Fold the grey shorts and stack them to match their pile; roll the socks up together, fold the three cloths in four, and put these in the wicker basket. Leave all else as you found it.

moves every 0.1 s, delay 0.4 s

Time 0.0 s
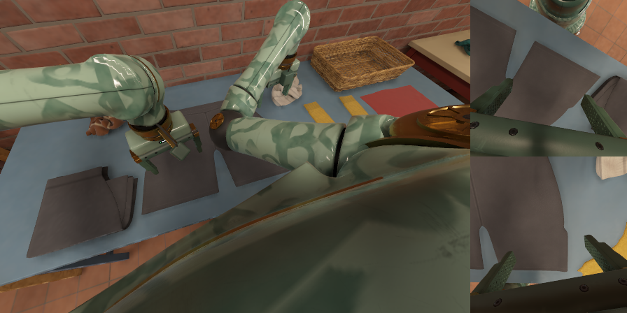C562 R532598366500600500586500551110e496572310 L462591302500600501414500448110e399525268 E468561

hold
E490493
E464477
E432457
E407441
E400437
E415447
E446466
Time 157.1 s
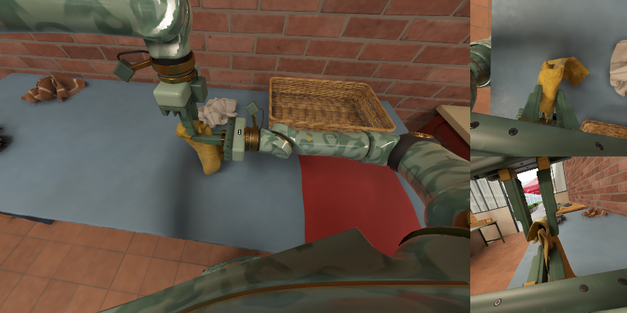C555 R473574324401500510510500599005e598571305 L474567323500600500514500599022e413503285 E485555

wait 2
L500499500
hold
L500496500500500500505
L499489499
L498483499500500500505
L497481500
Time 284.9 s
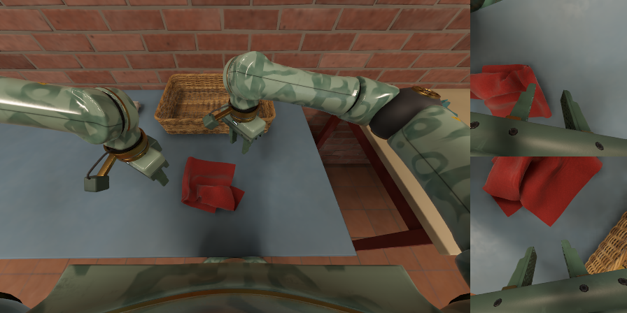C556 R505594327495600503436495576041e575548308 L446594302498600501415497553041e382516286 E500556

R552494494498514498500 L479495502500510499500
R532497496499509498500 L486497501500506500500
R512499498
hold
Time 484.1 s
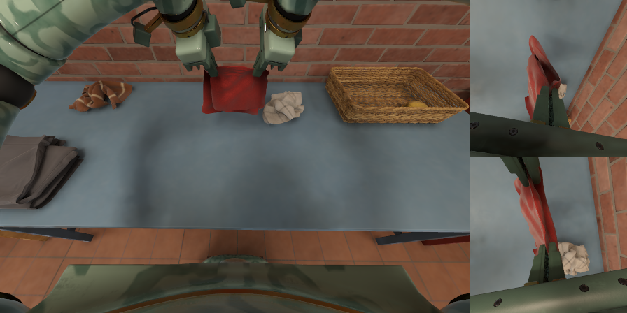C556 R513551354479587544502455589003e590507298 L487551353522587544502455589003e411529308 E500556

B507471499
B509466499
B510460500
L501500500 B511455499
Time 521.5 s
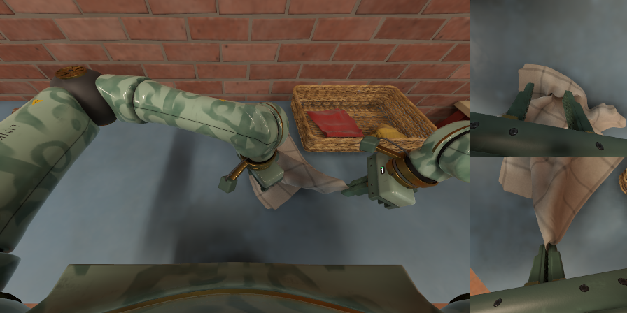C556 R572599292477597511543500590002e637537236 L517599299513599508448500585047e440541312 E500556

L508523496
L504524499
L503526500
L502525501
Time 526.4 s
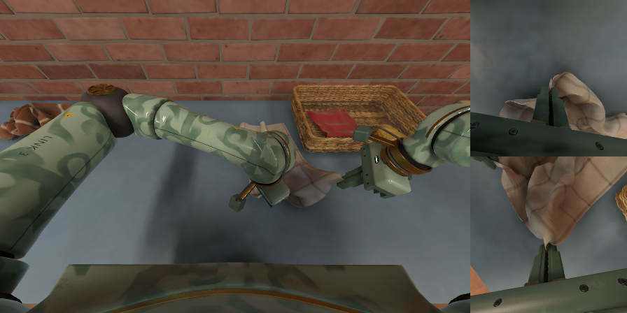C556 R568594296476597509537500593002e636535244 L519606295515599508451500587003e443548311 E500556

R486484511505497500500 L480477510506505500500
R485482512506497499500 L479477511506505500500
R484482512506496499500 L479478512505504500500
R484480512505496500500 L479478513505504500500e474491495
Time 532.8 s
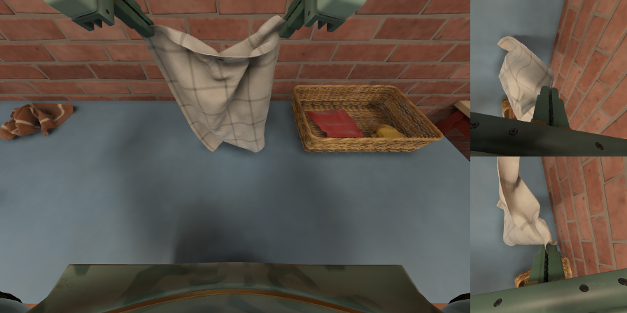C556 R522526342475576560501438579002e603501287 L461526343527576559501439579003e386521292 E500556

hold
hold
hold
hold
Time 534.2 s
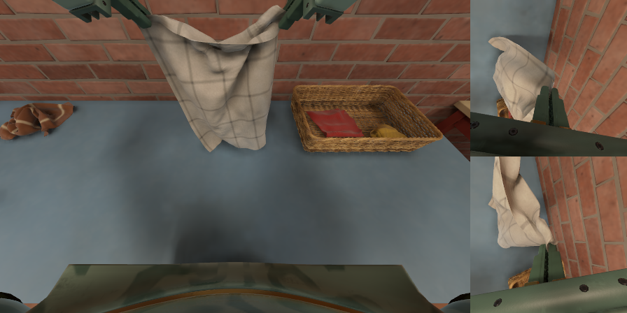C556 R522521348475571566500432573002e601501289 L458521349527571565501432574003e386522292 E500556

R500497523510500500500 L494497523509500500500
R500499523508500500500 L495499523508500500500
R499500522508500500500 L495500522508500500500
R499502522508500500500 L496501522508500500500
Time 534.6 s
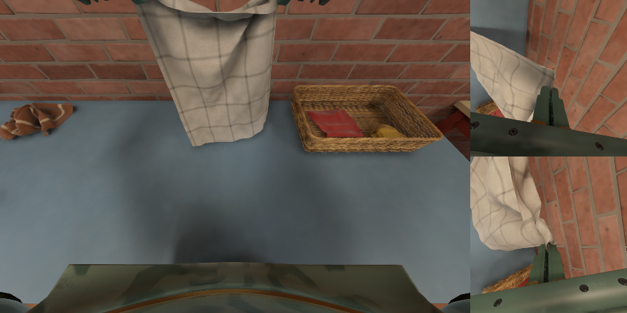C556 R522516359475560576500421562002e600504291 L455517360526560576501421562003e387527294 E500556

R500503520508500501500 L497503520508500500500
R501502512 L498502512
R501500503502500500500 L499500503502500500500
hold
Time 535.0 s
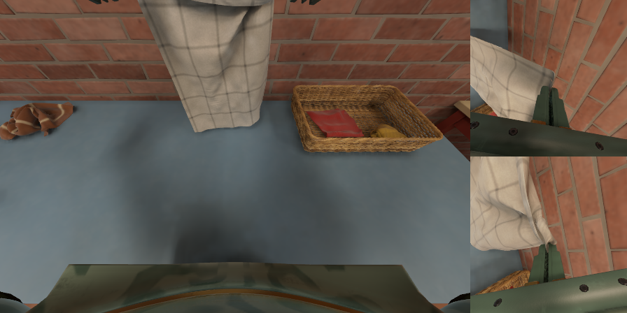C556 R522516368475551582500415553002e599508294 L453517369527552581501415553003e388531295 E500556

hold
hold
hold
hold
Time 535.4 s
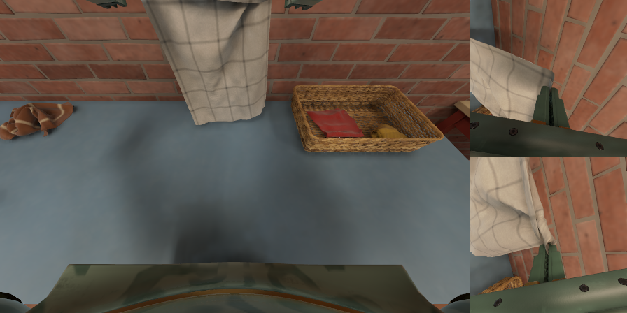C556 R522517374475545585500412547002e598511295 L452518374527546585501412547003e388535295 E500556

hold
hold
hold
hold
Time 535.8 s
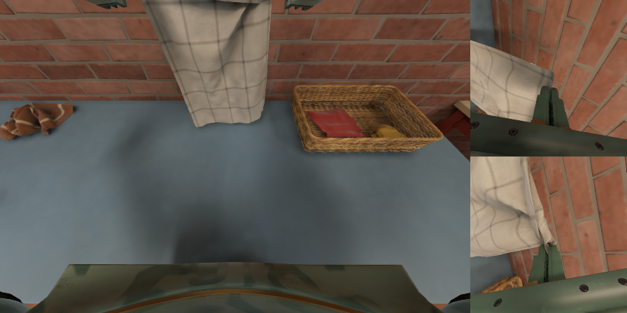C556 R522517374475545585500412547002e598511295 L452518374527546585501412547003e388535295 E500556

R500499499
hold
hold
hold
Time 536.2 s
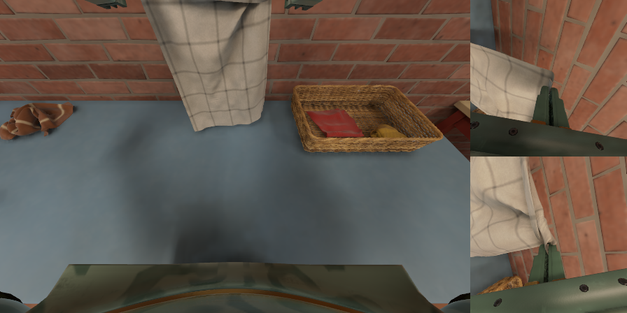C556 R522517374475545585500412547002e598511295 L452518374527546585501412547003e388535295 E500556

hold
hold
hold
hold
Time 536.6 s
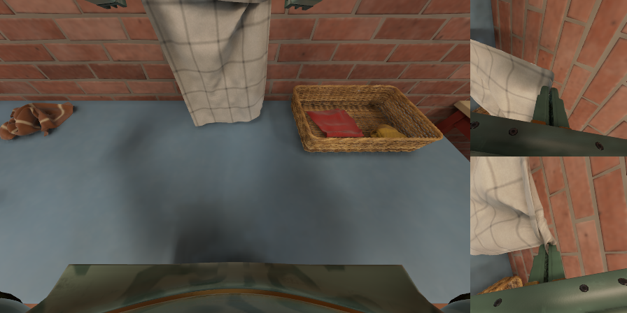C556 R522517374475545585500412547002e598511295 L452517374527546585501412547003e388535295 E500556

hold
hold
hold
hold
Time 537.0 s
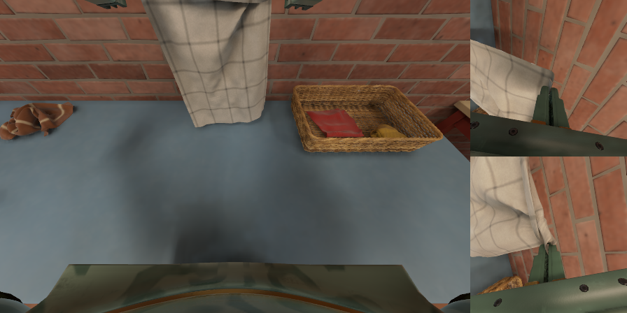C556 R522517374475545585500412547002e598511295 L452517374527546585501412547003e388535295 E500556

hold
hold
hold
hold
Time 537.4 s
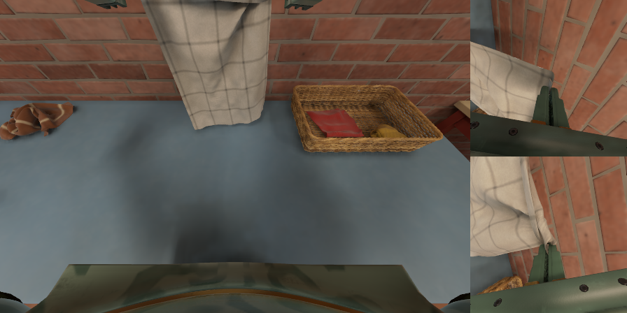C556 R522517374475545585500412547002e598511295 L452517374527546585501412547003e388535295 E500556

hold
hold
hold
hold
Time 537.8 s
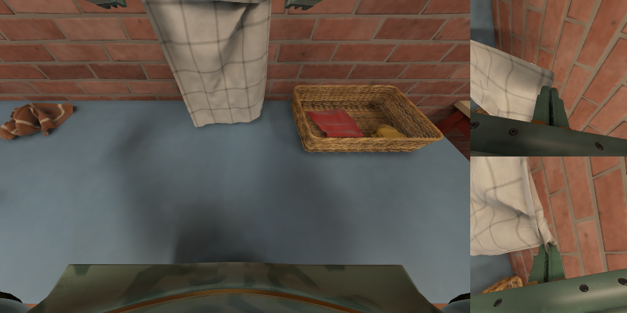C556 R522517374475545585500412547002e598511295 L452517374527546585501412547003e388535295 E500556

hold
hold
hold
R500499499500501500500
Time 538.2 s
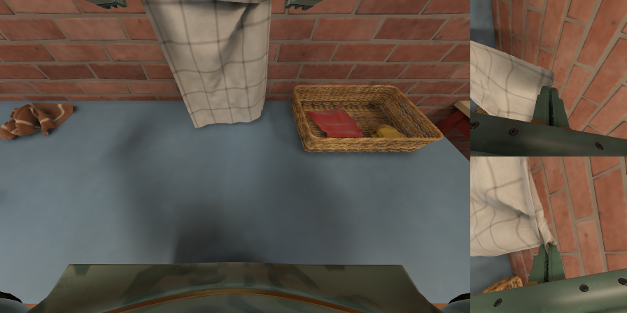C556 R522517374475545585500412547002e598511295 L452517374527546585501412547003e388535295 E500556

R501497500499504500500 L499498499499500500500
R503496500498508500500 L497496499498500500500
R503496499497509500500 L496495499497500500500
R503495499497510500500 L497495499497500500500
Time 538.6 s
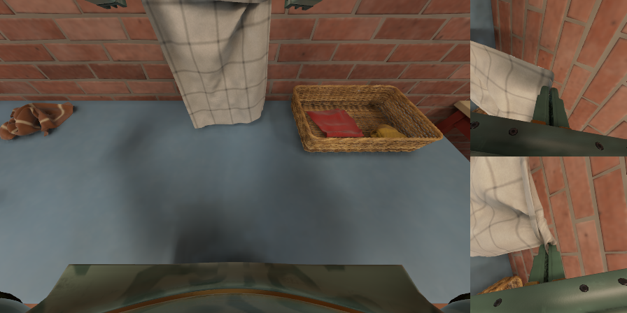C556 R522517374475545586500412547002e598511295 L452517374527546585501412547003e388535295 E500556

R504495499497510500500 L497495499497499500500
R505496500498509500500e491486498 L496496500497499500500
R504497500499506500500e494490498 L496497500
hold
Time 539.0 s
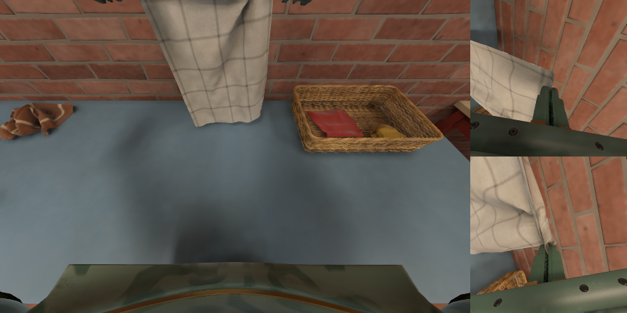C556 R523516374484548586506413550002e595508296 L452516374527549583501414550003e389533295 E500556

hold
hold
R503499499
hold
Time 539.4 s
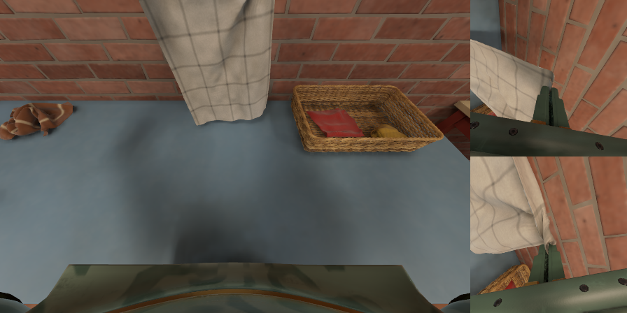C556 R523514373492551586511415551003e592503296 L451515374527551581501415553003e389531296 E500556

hold
hold
hold
hold
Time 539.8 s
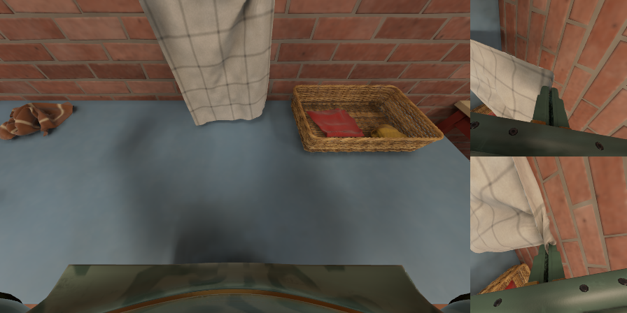C556 R523514373492551586512415551003e591503296 L451515374527551581501415553003e389531296 E500556

hold
hold
hold
hold
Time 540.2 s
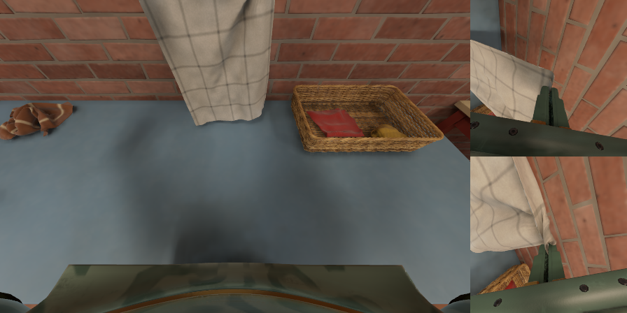C556 R523514373492551586512415551003e591503296 L451515374527551581501415553003e389531296 E500556

R501506506 L500505505
R499513510499501499500 L501512509
R499519502496502500500 L501520502496499500500
R500522488493502502500 L500523488493500500500
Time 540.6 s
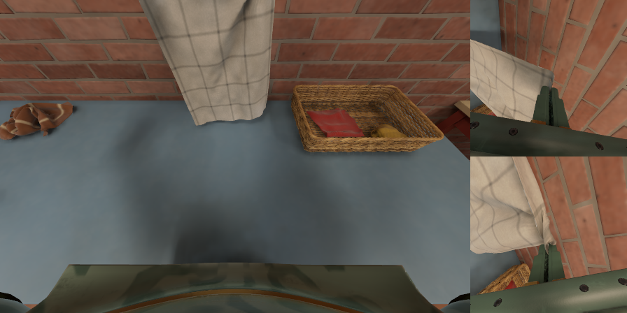C556 R523514373492551586512415551003e591503296 L451515374527551581501415553003e389531296 E500556

R501524475492503502500 L499524475491500500500
R501525469491503502500 L500525469490500500500
R501525470490503502500 L500526470489500500500
R501526472489503502500 L500527471489500501500
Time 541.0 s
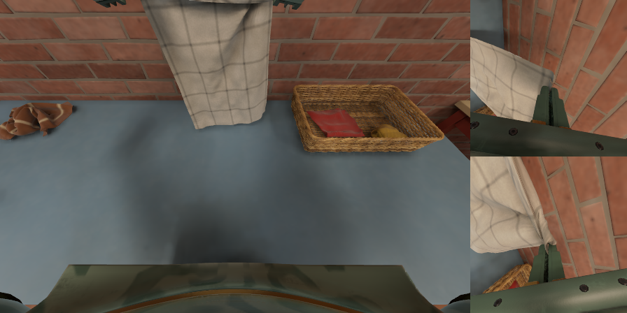C556 R523522373493555583514418556002e591505297 L452522374527555579500418557003e389533295 E500556

R501526472488503502500 L500526471489500501500
R501525471489503503500 L500525471488500500500
R501525472489503503500 L499525472488500500500
R501525473489503503500 L500524473489500500500
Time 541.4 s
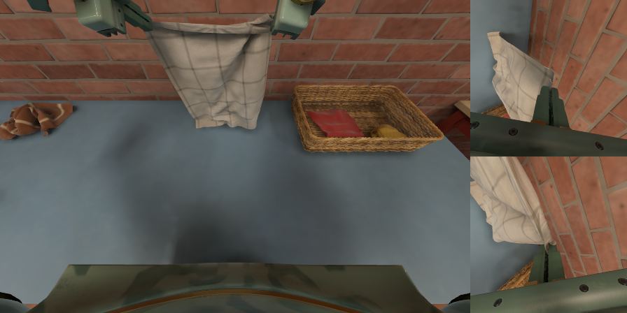C556 R523532363494564576518426564002e593505296 L452532364527565571500426567003e385534292 E500556

R501523475490503502500 L500523474489500500500
R501521476491503502500 L499522476490500500500
R500520477492503503500 L499521477491500501500
R500520478492502503500 L500520477491500501500
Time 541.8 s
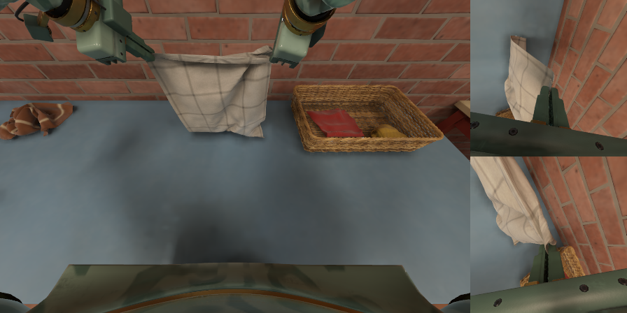C556 R522543351493575565524438574002e595505295 L451543352527575560500438578003e381535288 E500556

R501520478491502502500 L500520478491500500500
R501520478491502502500 L500520478491500500500
R500520478492503503500 L499520478492500500500
R501521477492503503500 L500521476492500500500
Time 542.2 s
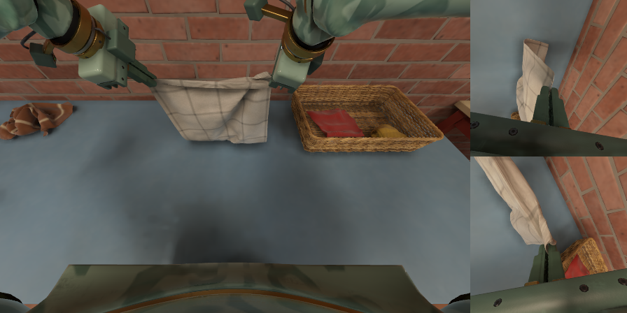C556 R522552341492582556530448580002e597506294 L451552342526583549501449586003e378535285 E500556

R501523476492502503500 L500524475491500500500
R500525475491502503500 L499525475490500500500
R500526473491502503500 L499526474490500500500
R501526473491502504500 L500526473490500501500
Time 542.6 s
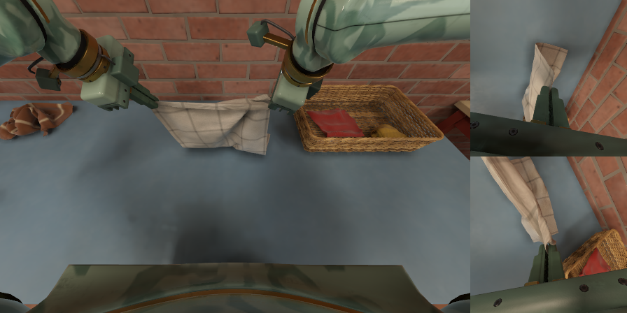C556 R522561332490588546535460585002e598508294 L451561333527588539501459591003e375537282 E500556

R501526474491503504500 L500526473490501501500
R501526475491503503500 L500526474490500500500
R500524477492501503500 L499525476491500500500
R500524477492500503500 L500524478491500500500
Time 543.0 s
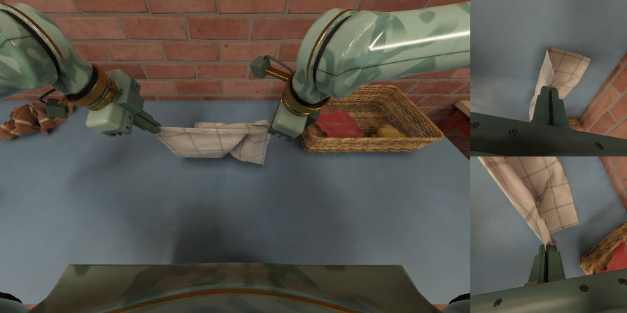C556 R522572321487593535539472588002e600512294 L451572322527593527500472596003e373539278 E500556

R501523478492500503500 L500523478492500500500
R500522480492500504500 L500521479492500500500
R500521481493500504500 L499521480492500500500
R500519482493500503500 L499520483492500500500
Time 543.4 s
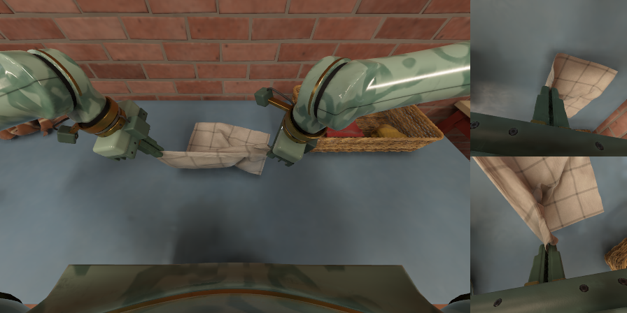C556 R522584310482596523543486589002e603520295 L451584311526596512501487599003e371544275 E500556

R500512489 L500512489
L500504495498500501500
hold
hold
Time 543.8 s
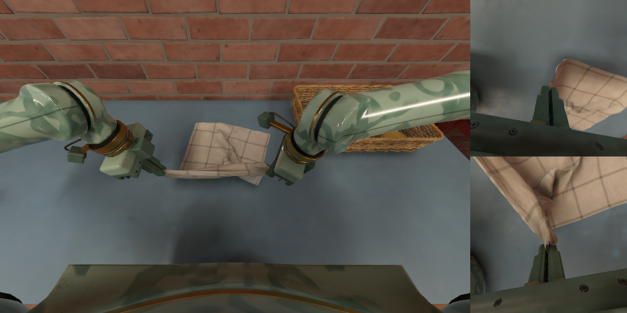C556 R522592303478596514544497590002e605526295 L451592303527596503501497600003e370546273 E500556

hold
hold
hold
hold
B493500500
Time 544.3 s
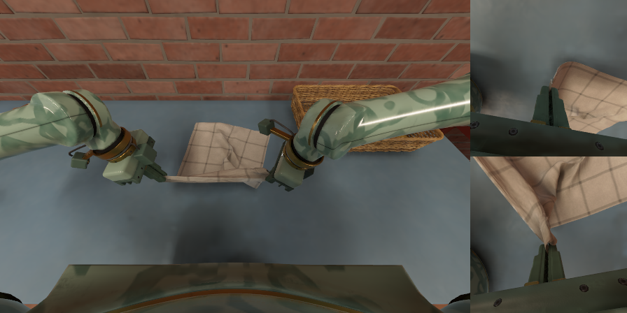C556 R522594301477597512544499590002e606529295 L451594301526597500501500600003e370547273 E500556

B481500500
B467500500
B455499500
B445499500
L500499499 B440500500
B440500500
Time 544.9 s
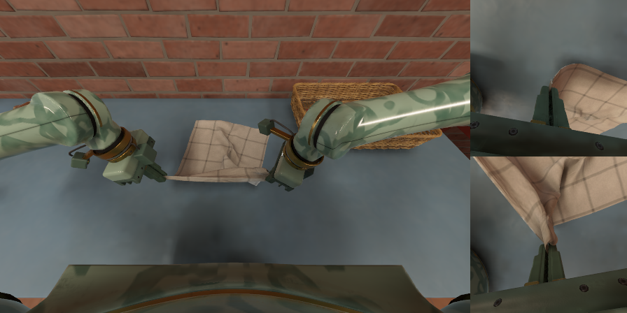C557 R522595301477597511544500590002e606529295 L451595301526597499501500600003e370547274 E500556

B443499501
B449499501
B459500500
R500500501 B472500500
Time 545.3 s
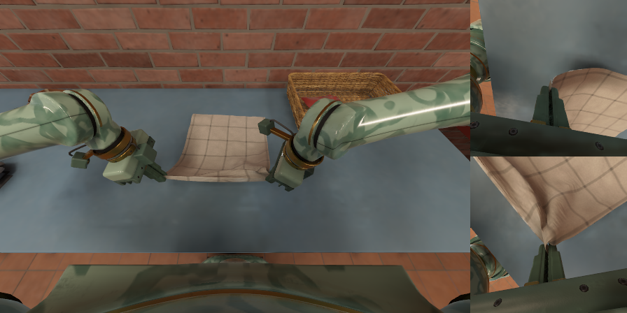C556 R522594301477597512544499590002e606529298 L451594302526597500501500600003e370547276 E500556

B486500500
hold
hold
hold
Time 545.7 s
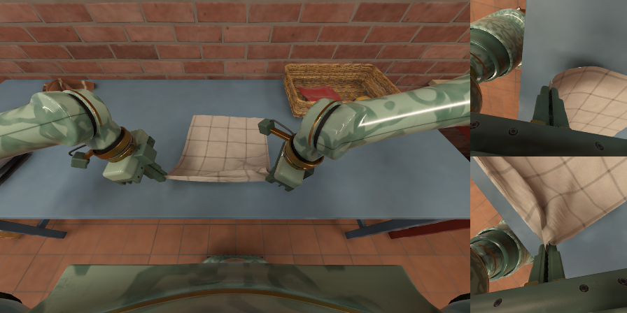C556 R522594301477597512544499590002e606529297 L451594302526597500501499600003e370547275 E500556

hold
hold
hold
R500500500
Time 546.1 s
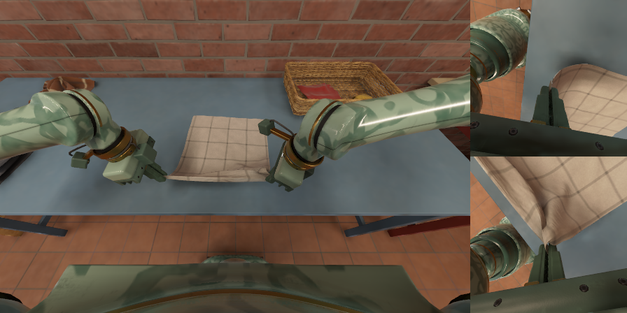C556 R522595301477597511543500590002e606529294 L451594301526597500501500600003e370547272 E500556

hold
hold
hold
R500492506500497500500 L501491506
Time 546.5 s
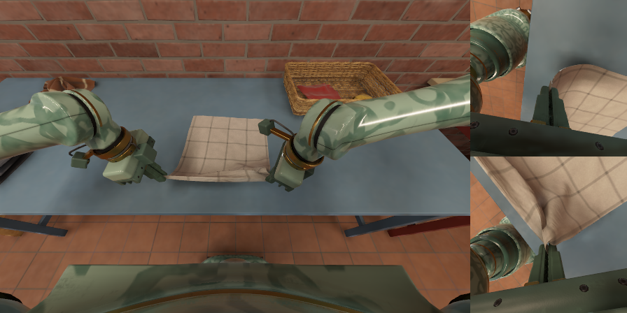C556 R522595301477597512544500590002e606529294 L451594302526597500501500600003e370547273 E500556

R501485512500493500500 L501484512
R501485514500492500500 L501482516500501500500
R501487515500492500500 L502484516
R501489515499492500500 L502486515499501500500
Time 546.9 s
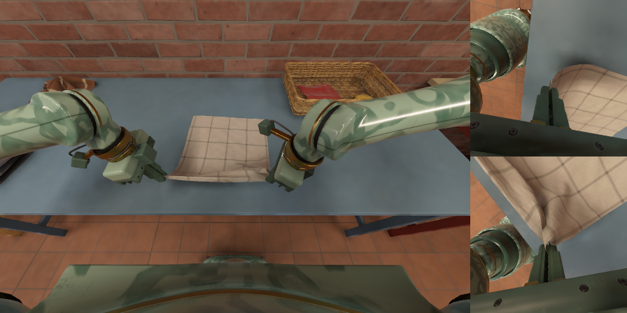C556 R522593302477597511542499591002e606528294 L451593303526597500501500600003e371547274 E500556

R501491515498492501500 L501488516498501500500
R501493515498492501500 L501489516
R501494515498492500500 L501490516498500500500
R501495515498492500500 L501492516498500500500
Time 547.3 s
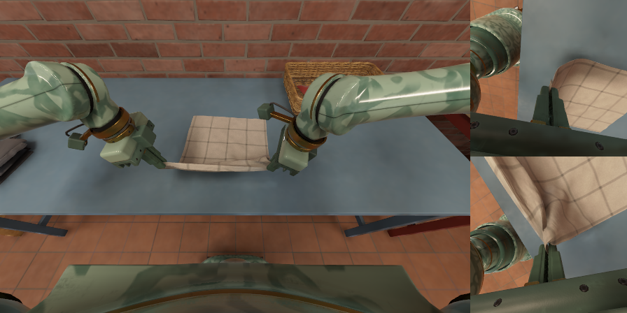C556 R522588307476597508532500595002e607526293 L452587309526597499502500600003e373545277 E500556

R501496514498493500500 L500494515498501500500
R501498509 L500496509
L500498503
R500499499500499500500
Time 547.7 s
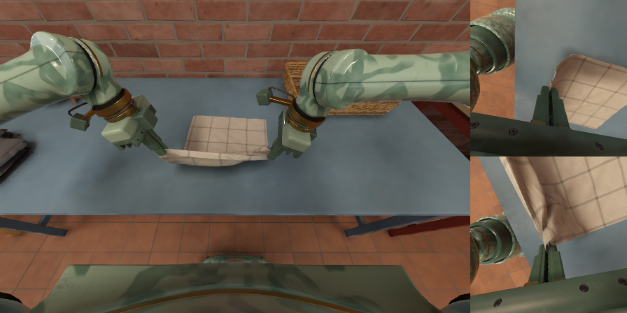C556 R523585314474597502520503598002e607526294 L453582316526597496502504600003e376543282 E500556

hold
hold
hold
hold
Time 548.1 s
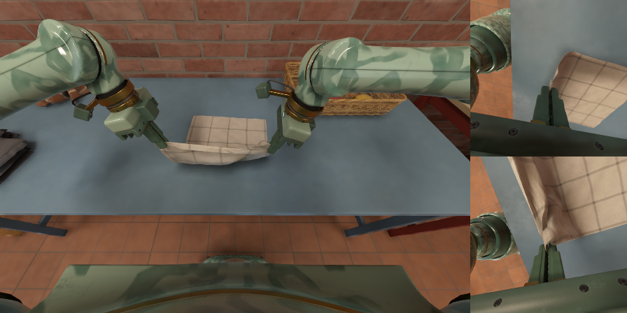C556 R523585317474597499516505599002e606527294 L453581319526596494503505600003e378542285 E500556

B502500500
B505500500
B508500500
B512500500
B515500500
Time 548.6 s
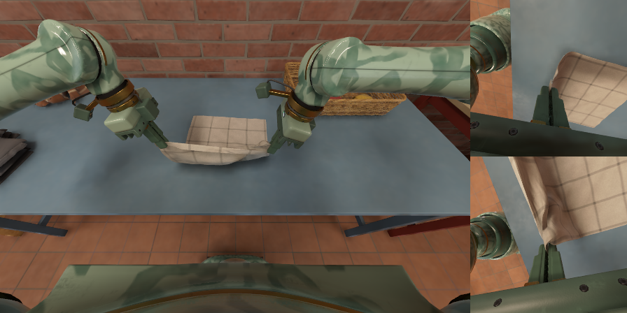C556 R523584317474597499515505599002e606527295 L453581319526596495503505600003e378542285 E500556

B517500500
B520500500
B522500499
B523500499
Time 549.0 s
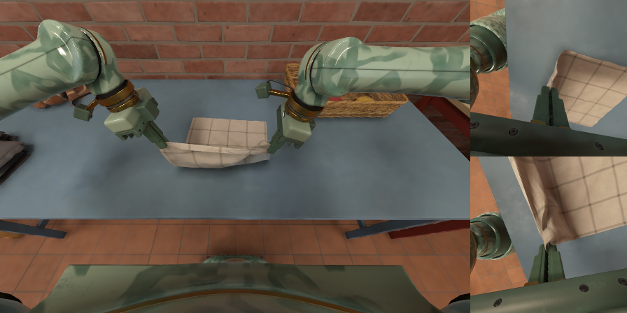C556 R523584317474597499515505599002e606527294 L453581319526596495503505600003e378542284 E500556

B524500500
B525500500
B525500500
B524500500
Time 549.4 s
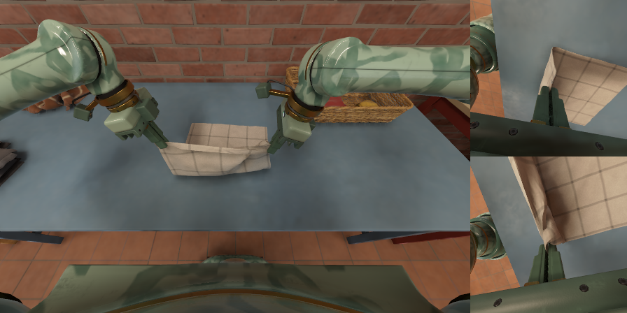C556 R523584317474597499515505599002e606527293 L453581319526596494503505600003e378542283 E500556

B524500500
B522500499
B520500499
B517500500
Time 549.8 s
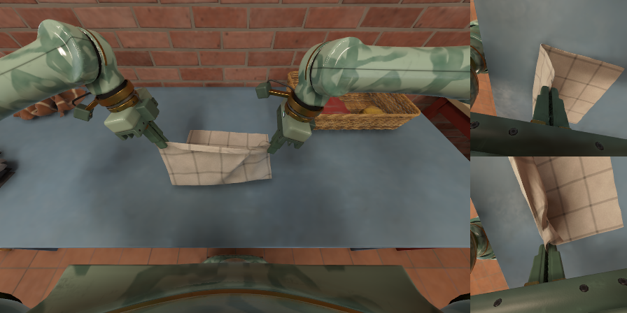C556 R523584317474597499515505599002e606527294 L453581319526596494503505600003e378542284 E500556

B515500500
B512500500
B509500500
B506500500
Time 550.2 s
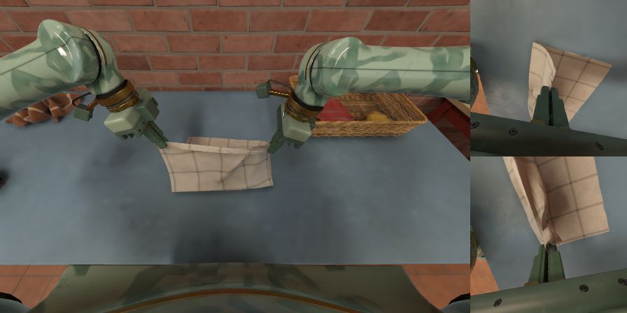C556 R523585317474597499515505599002e606527293 L453581319526596494503505600003e378542283 E500556

hold
hold
hold
hold
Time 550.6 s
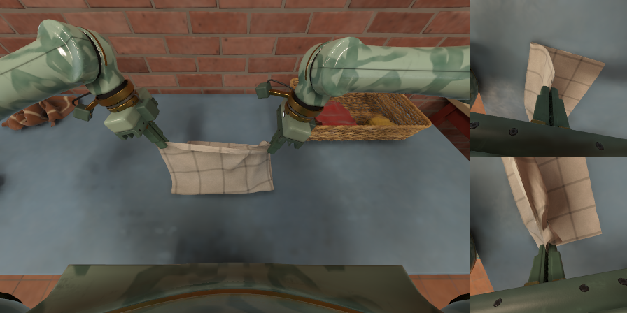C556 R523585317474597499515505599002e606527294 L453581319526596494503505600003e378542284 E500556

hold
hold
hold
hold
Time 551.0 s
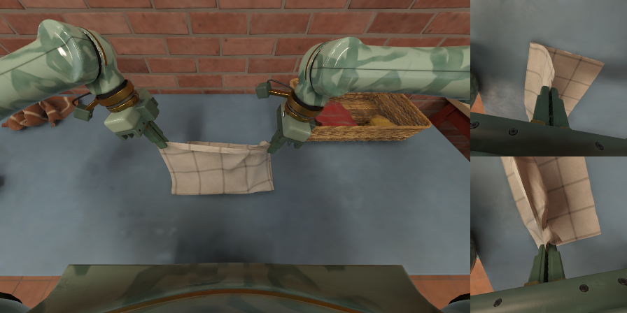C556 R523584317474597499515505599002e606527294 L453581319526596494503505600003e378542285 E500556

R500506505498496501500 L500506506498500500500
R501512511496491501500 L501513511496501500500
R501515514495489501500 L501516514495501500500
R501514513495490501500 L501515514495501500500
R501513512495490501500 L501514513495501500500
R502513512495490501500 L501514513495501500500
R502514513495489502500 L501515514495501500500
